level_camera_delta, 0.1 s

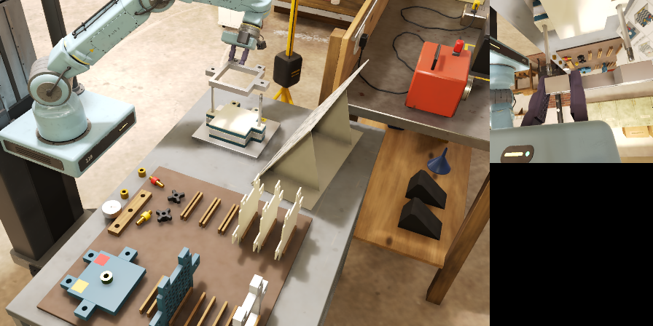R 15 744 1294, -25 80 -54, 91 0 -41, 27. Base. Camera 962, 3 66 75, 100 -4 0

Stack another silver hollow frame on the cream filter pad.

R500511501499500500473 B500500500
